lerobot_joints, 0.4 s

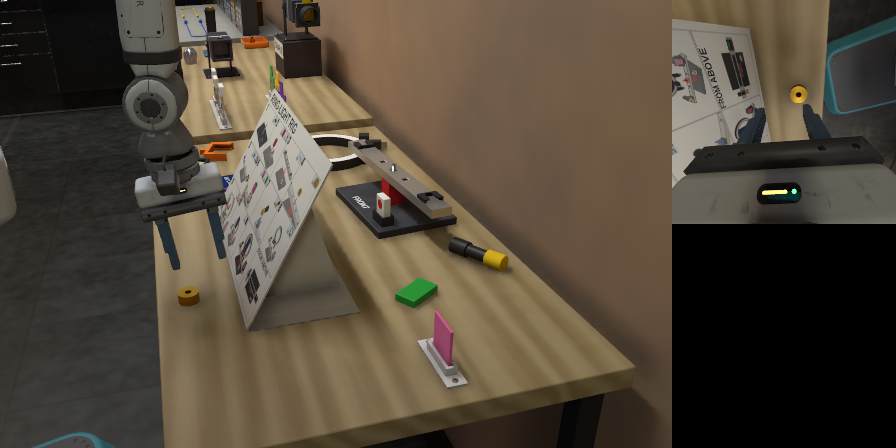R joints 28 44 138 0 -9 -102, 375 -164 782, 10 -5 -99, -96 26 -11, 53. Torso joints 543. Base. Camera 150 -961 1220, 44 78 -44, 87 -50 -2
{"j1.pos": 27.6, "j2.pos": 43.8, "j3.pos": 138.1, "j4.pos": -0.2, "j5.pos": -8.6, "j6.pos": -102.0, "grip.pos": 48, "t1.pos": 542.7, "forward.pos": 0.0, "left.pos": 0.0, "turn_left.pos": 0.0}

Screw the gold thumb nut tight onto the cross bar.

{"j1.pos": 30.0, "j2.pos": 46.1, "j3.pos": 135.9, "j4.pos": 1.2, "j5.pos": -2.5, "j6.pos": -104.5, "grip.pos": 48, "t1.pos": 542.7, "forward.pos": 0.1, "left.pos": 0.0, "turn_left.pos": 0.0}
